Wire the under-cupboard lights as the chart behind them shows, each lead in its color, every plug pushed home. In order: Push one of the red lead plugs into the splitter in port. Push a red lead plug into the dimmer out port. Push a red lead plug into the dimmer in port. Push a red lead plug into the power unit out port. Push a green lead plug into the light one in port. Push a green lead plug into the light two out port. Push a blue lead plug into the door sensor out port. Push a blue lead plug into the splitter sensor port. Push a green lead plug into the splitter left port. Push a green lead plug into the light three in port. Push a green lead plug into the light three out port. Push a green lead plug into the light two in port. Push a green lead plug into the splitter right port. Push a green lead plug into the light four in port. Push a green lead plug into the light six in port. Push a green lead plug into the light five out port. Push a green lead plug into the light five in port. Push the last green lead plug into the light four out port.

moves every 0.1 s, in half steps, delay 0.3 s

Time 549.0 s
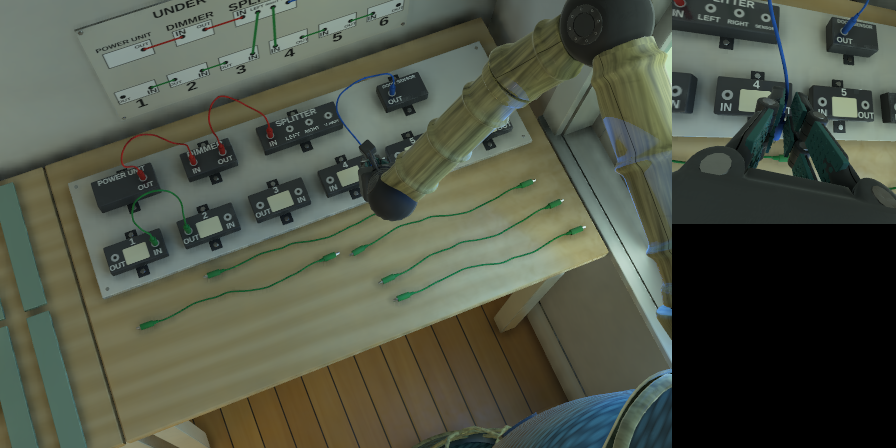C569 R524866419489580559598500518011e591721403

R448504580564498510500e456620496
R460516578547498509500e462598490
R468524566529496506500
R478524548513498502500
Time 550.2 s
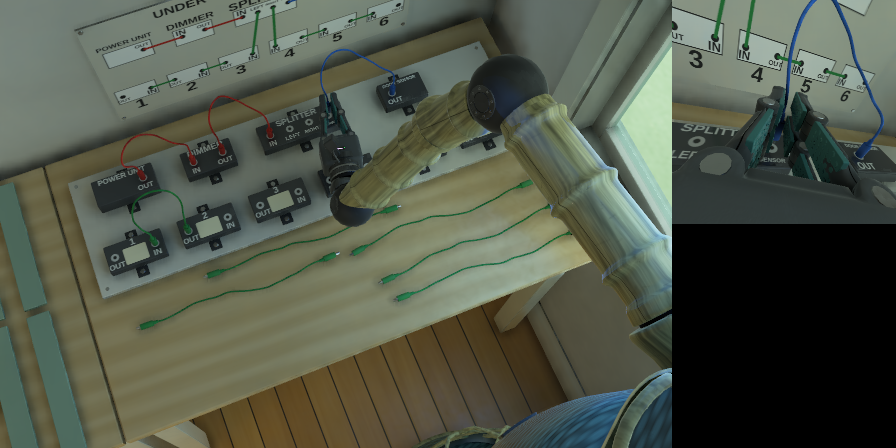C569 R502867455479506598598500521011e568757398

R500512500
R502516499
R502516499
R500514500
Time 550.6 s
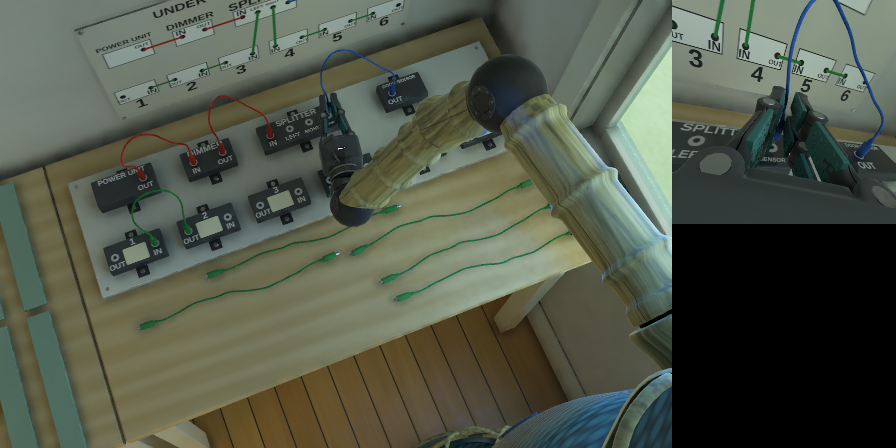C569 R502868455479507598598500521011e568757398

R500516500500500500500
R500520500
R500524500
R500524500
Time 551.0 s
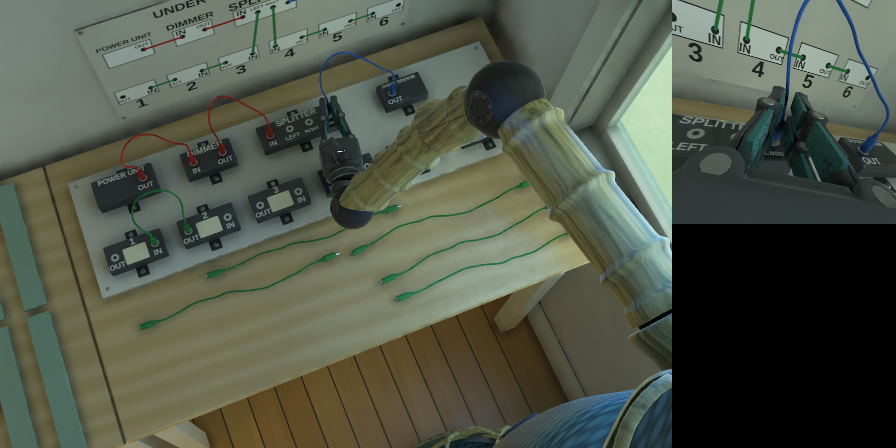C569 R502870455479506598598500521011e568761398

hold
R501510502
R501504502
R501502502
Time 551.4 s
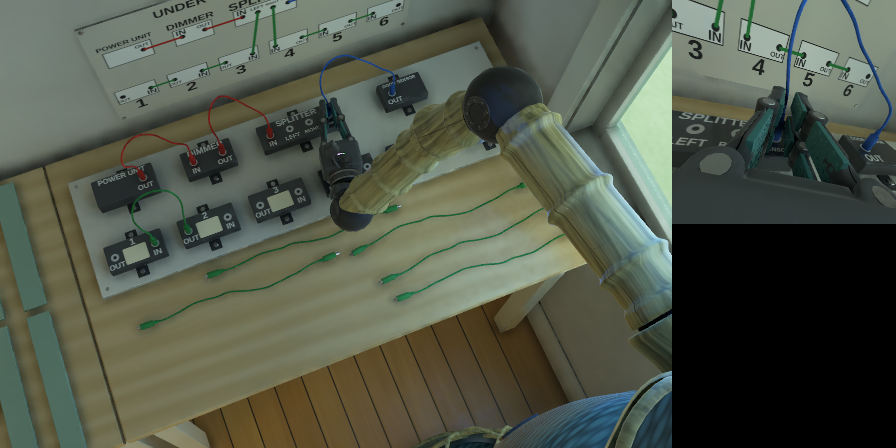C569 R502872454479504598598500521011e567763398

hold
hold
R500500500500500500500
hold
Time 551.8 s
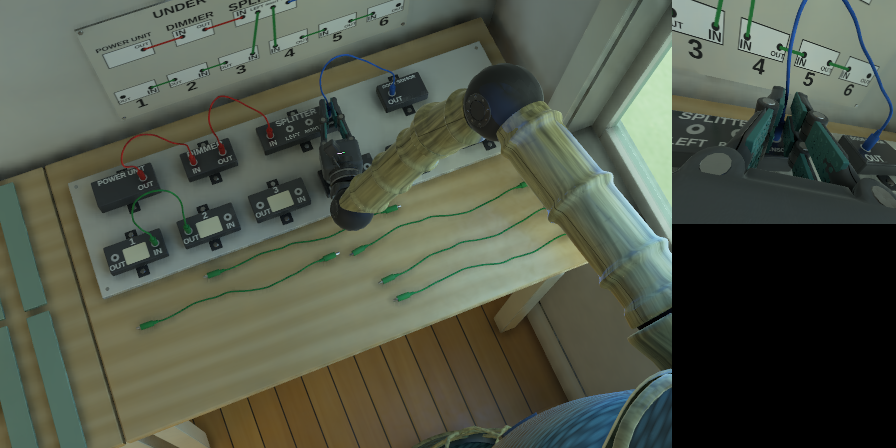C569 R502872455479505598598500521011e568762398

hold
hold
R500500500500500500513
hold
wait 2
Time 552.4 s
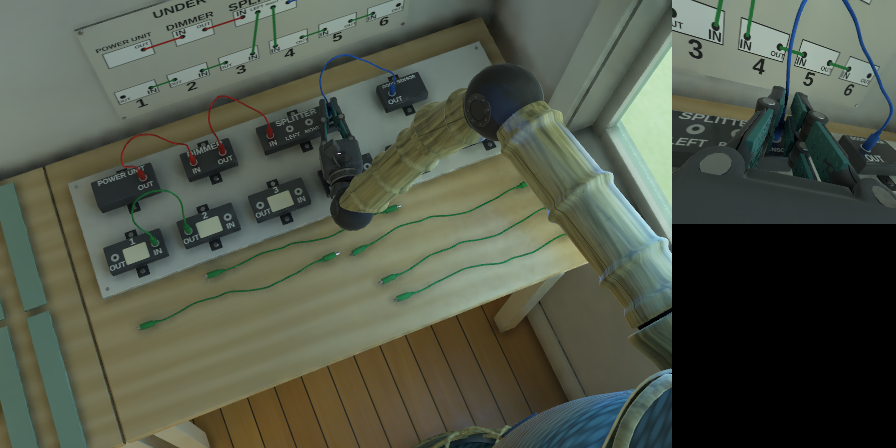C569 R502872455479505598598500521011e568762398

hold
R501500497
R502502492497500499500
R504500484
R504496479500500500500
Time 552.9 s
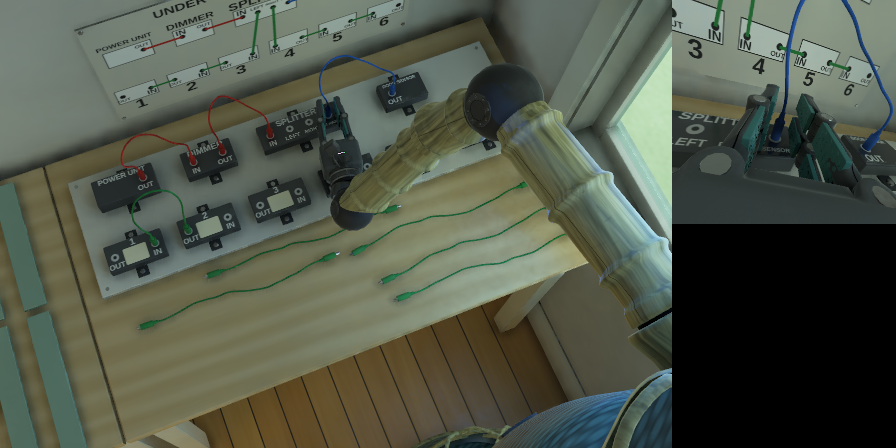C569 R502872455479505598598500521024e568762398

R504486476
R508476467499496498500
R518466440493484492500
R526462419486470485500e542418519
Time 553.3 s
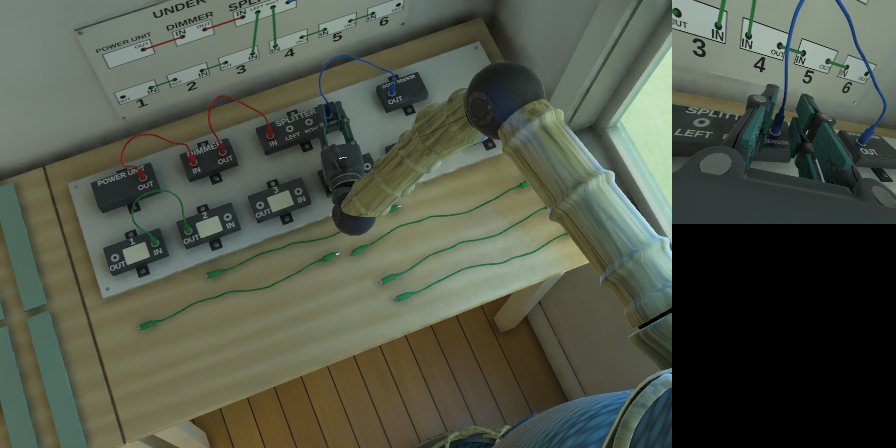C569 R503872451479506598598500521024e568761398

R529468420481454476500e561408524
R528480430478442471500e555398514
R527490440478438467500e543394502
R525496448480438463500e533396492
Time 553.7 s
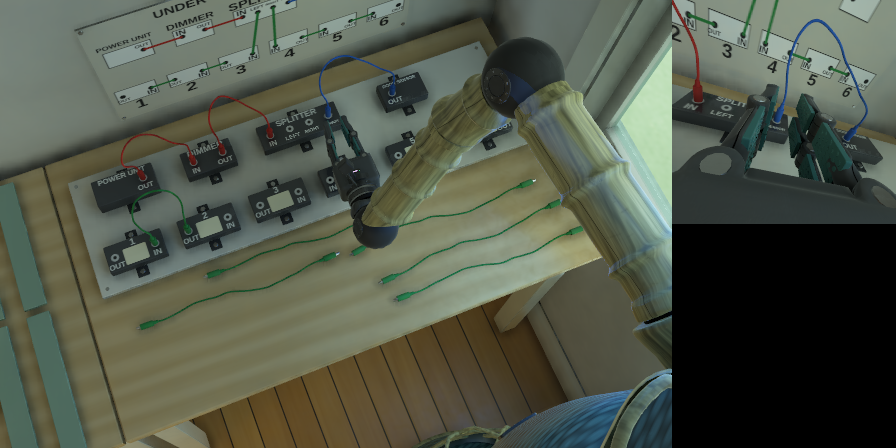C569 R507865437464516592593494537024e572749400

R525498452482438459500e519400481
R527502456484440454504
R526504458485444448500
R526506461488448444510
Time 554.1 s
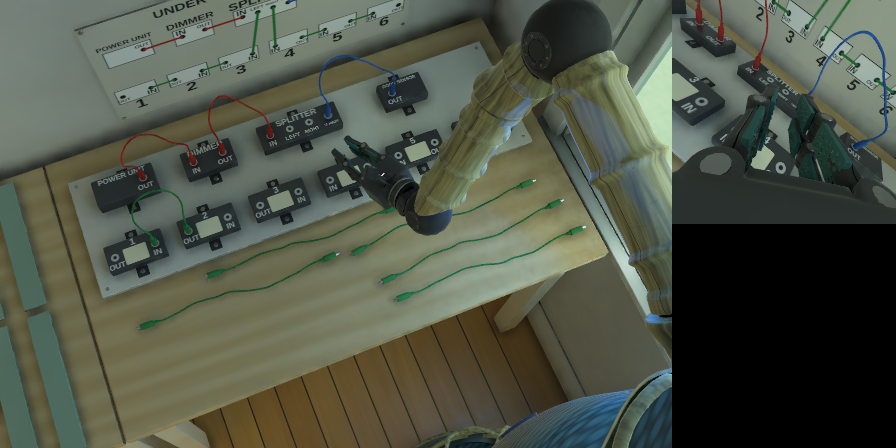C569 R512863425437538568568483571024e582727401

R528510465488452442500e468426451
R527512467488456437505e456438447
R526516470488462433500
R527520472488466433500
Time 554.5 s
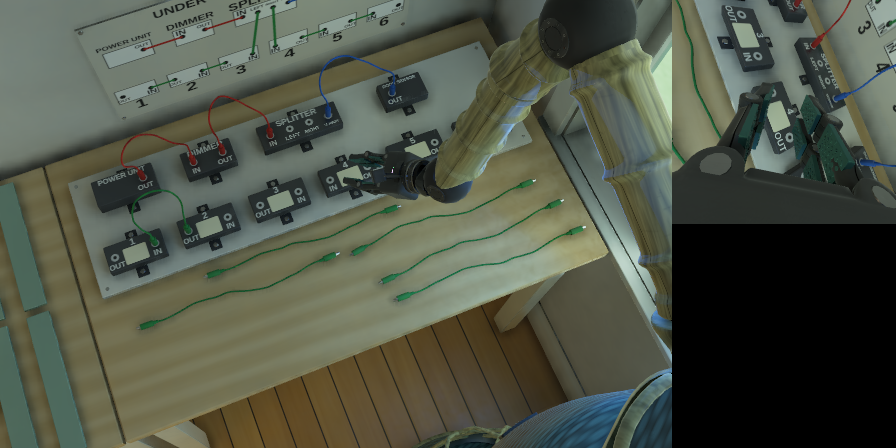C569 R519864415437571532519474595035e582708395

R525522476487470436500
R523528477486476441500
R518534480486482450500
R514538485490486464503
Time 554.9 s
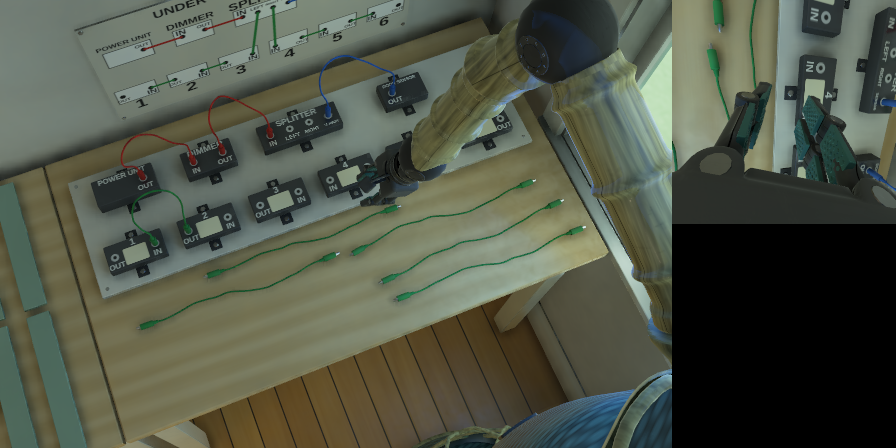C569 R525867409467593514485480597040e573699385

R507538491495494480500
R502530496
R502516499
hold
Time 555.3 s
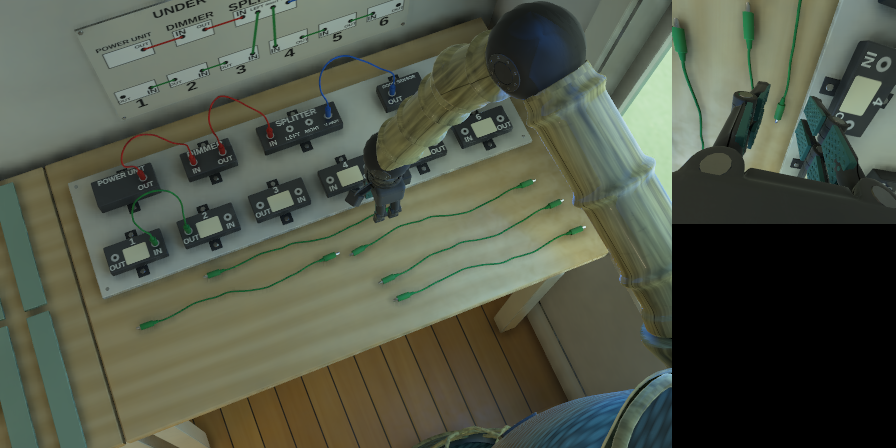C569 R529876404502600502466499594043e565705383

hold
R499498498
hold
hold
R500500500500498500477
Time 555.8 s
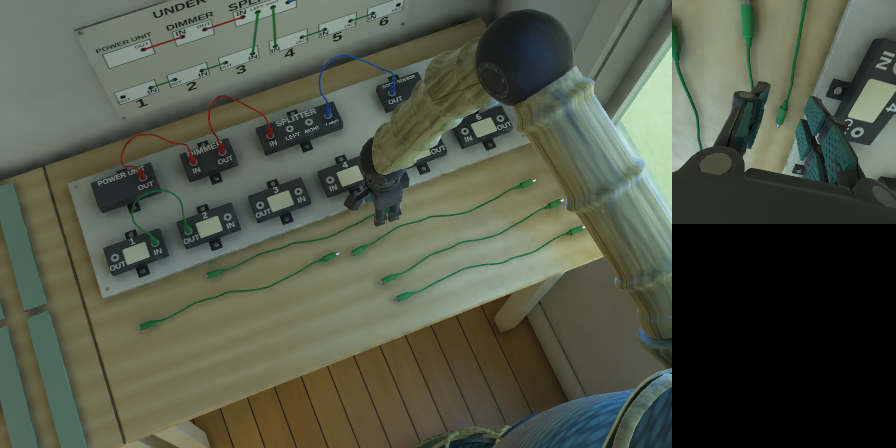C569 R530879404504600502466500594043e562709383

hold
hold
hold
hold
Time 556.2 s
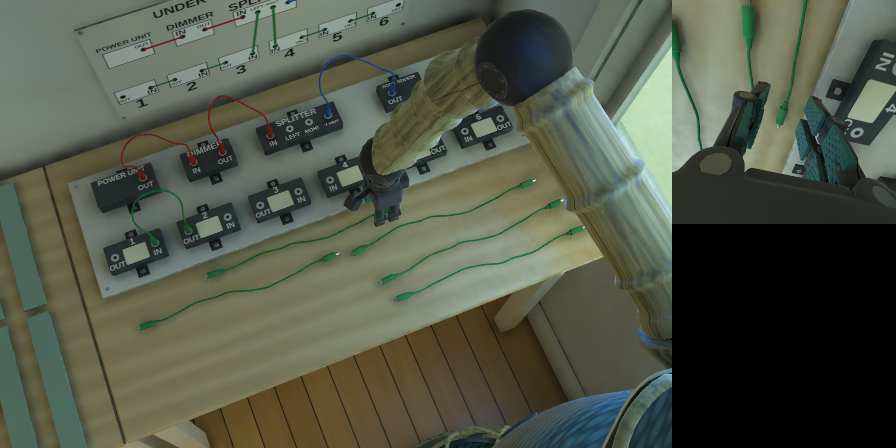C569 R530879404504600502466500594041e562709383

R498512501
R498526504501500497500
R498530504e485528502
R498524501e491524505
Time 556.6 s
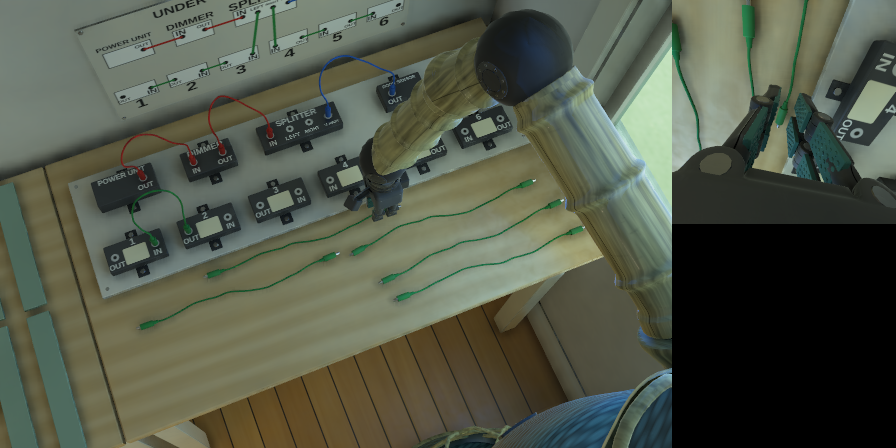C569 R530879404504600502466500594020e562709383

R500518500e495516503
R500516500e494514501
R500512500e493512500
R500508500502500499480e495506499
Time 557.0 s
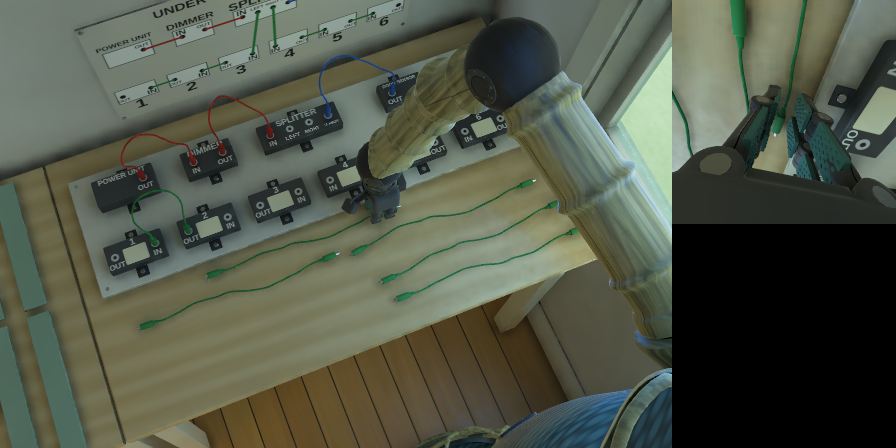C569 R529884405505600502466500594020e560714384

Re498506501
hold
R500502500
hold
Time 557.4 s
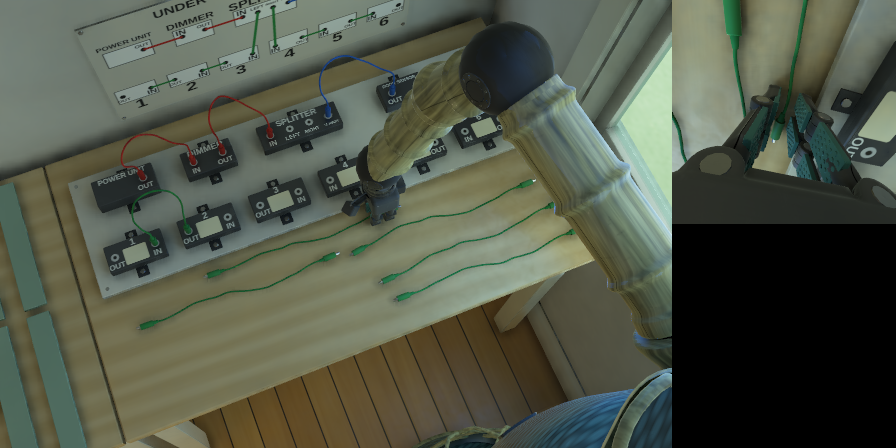C569 R529887405506600502465500594019e559716384

hold
R512480497
R527458495500502504500
R553446491507512519500
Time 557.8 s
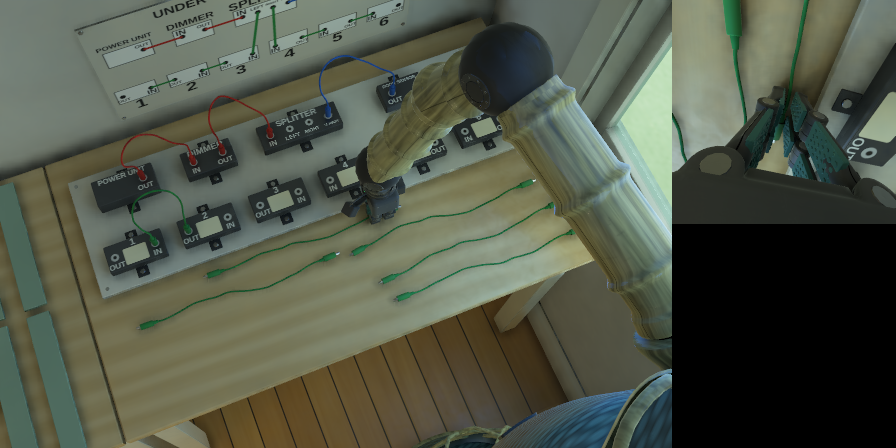C569 R529887405506600503466499594011e558716384

R576446487512522535500
R575454490514530547500e544442499
R564462499517534551500e569466526
R547468509519538554500e588492550
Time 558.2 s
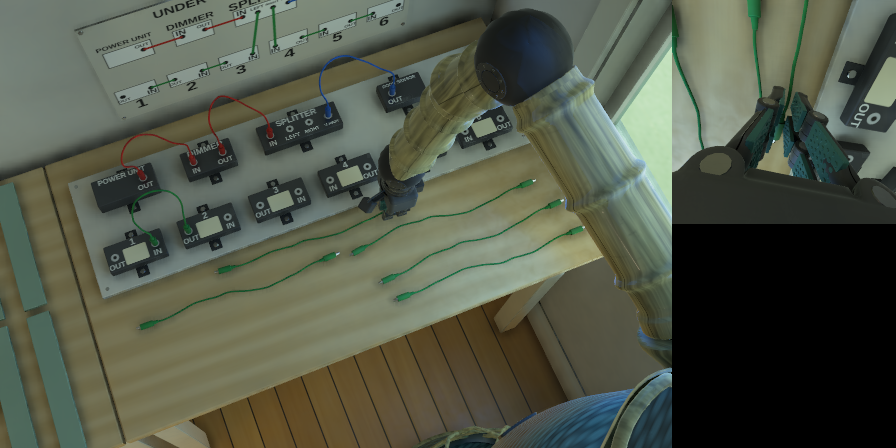C569 R538878403496600506472493596011e562707382

R531472516521540558500
R504476523523540561500
R481480530521540562500e582570570
R456484540521540562500
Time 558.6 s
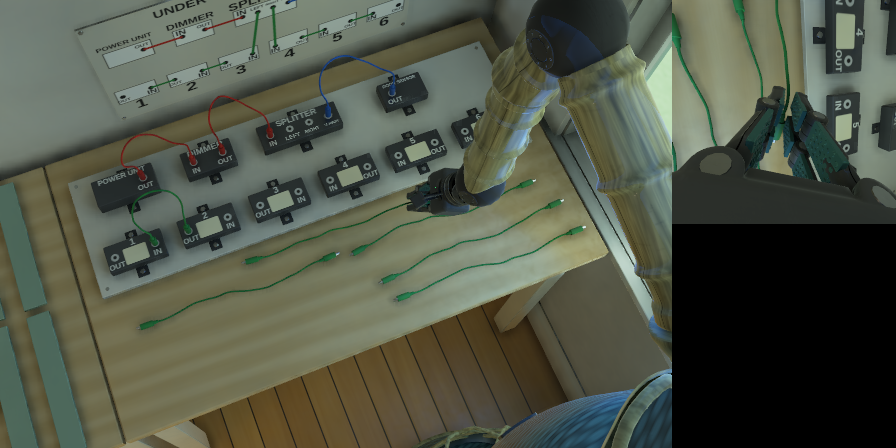C569 R549871403466592521499477597011e576699387

R435486546523540561500
R420488553521538558500e524606544
R407490556520534553500e496606528
R394494557517530548500e481602519
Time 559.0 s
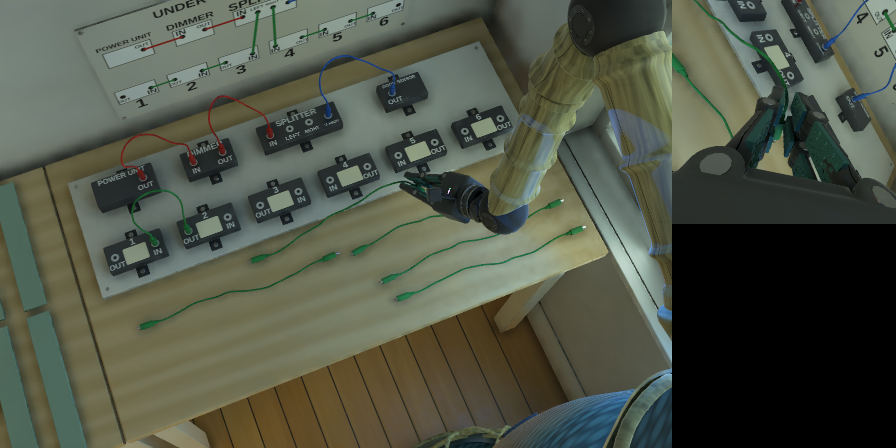C569 R544865411439560552545473585011e593711401

R386496559517528544500e468600510
R383500561514524538500e455592499
R382504560511520533500e451584492
R385506557507516524500e447572485
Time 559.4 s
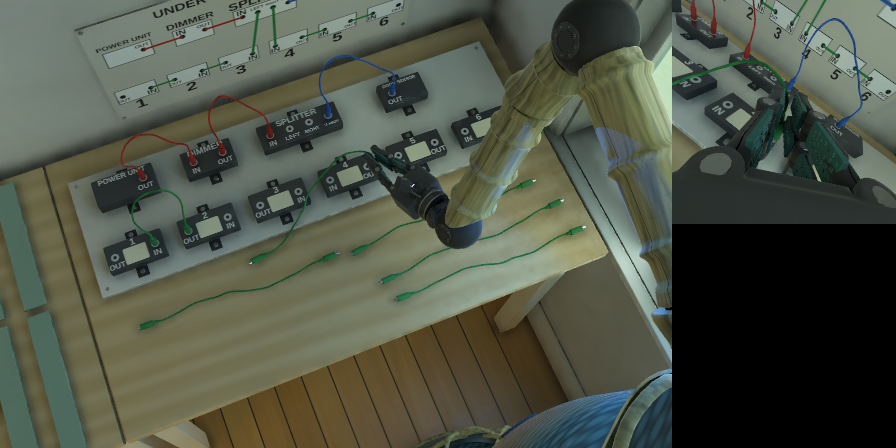C569 R526863422437531571570483569011e594733407

R392510553505510516500
R408514548503506510500
R425514543501502506500
R445516533
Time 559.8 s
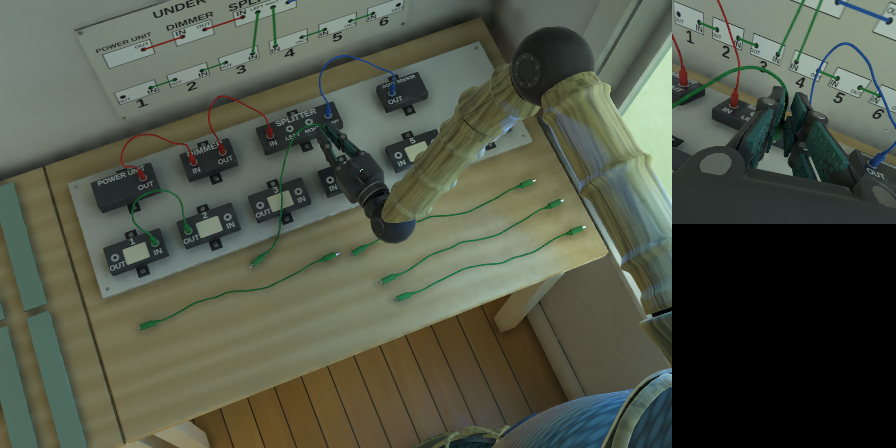C569 R498864437445509583583497555011e584750406

R465516523e480524491
R482512513500500500500e486510492
R491506505
hold
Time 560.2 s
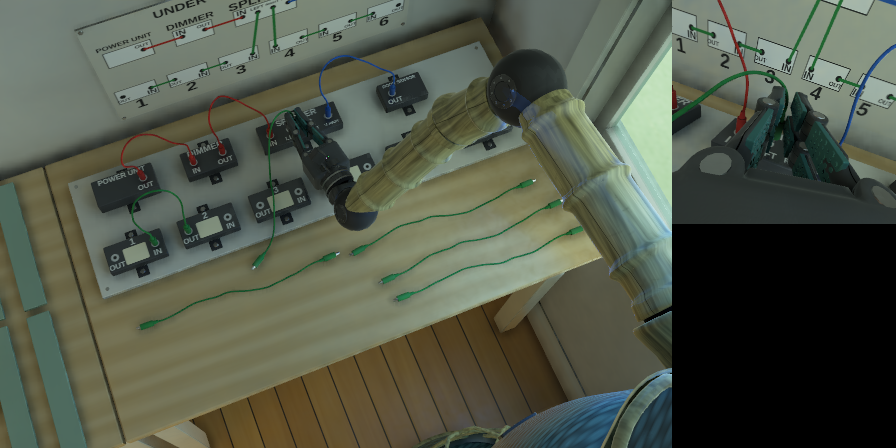C569 R484867445447506584585500553011e576760403

R499500498
hold
hold
R500506500
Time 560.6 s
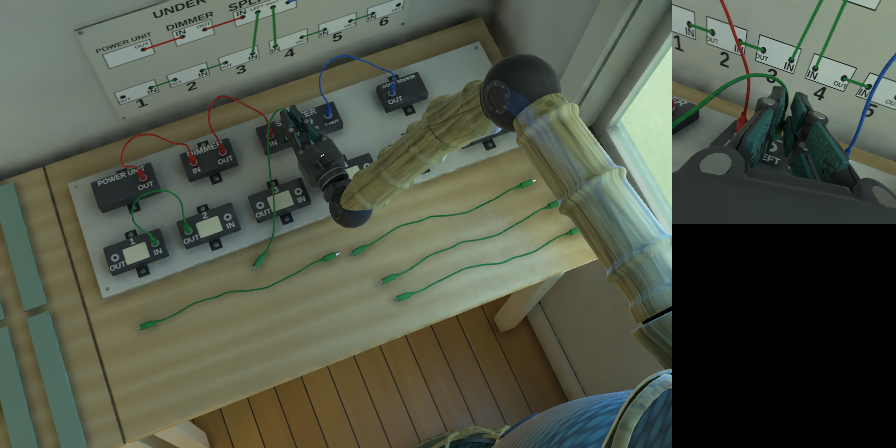C569 R483868447447506584585500553011e574762402

R500512500
R499516498
R499514498
R500514500
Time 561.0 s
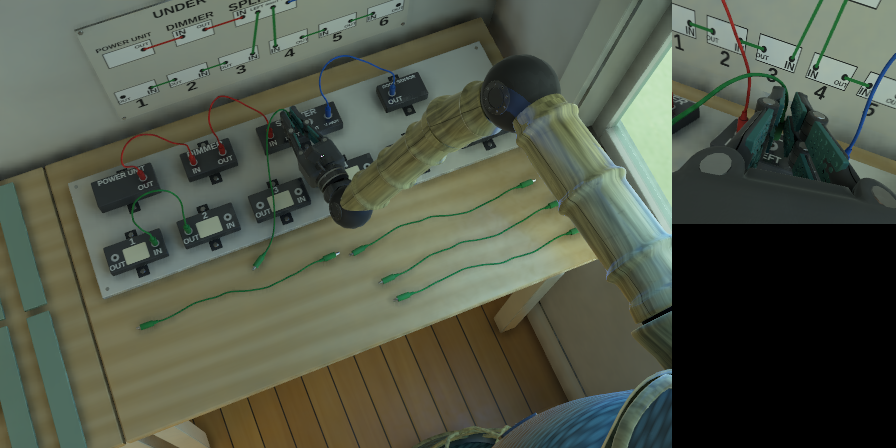C569 R483868447447506584585500553011e574762402

R500518500
R500522500
R500526500
R500524500
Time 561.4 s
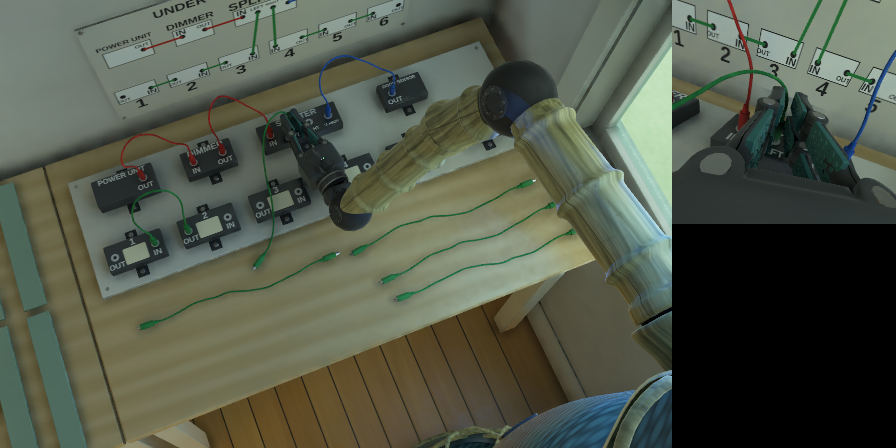C569 R483871446447505585585500553011e574765401

hold
R498512501
R498504501
hold
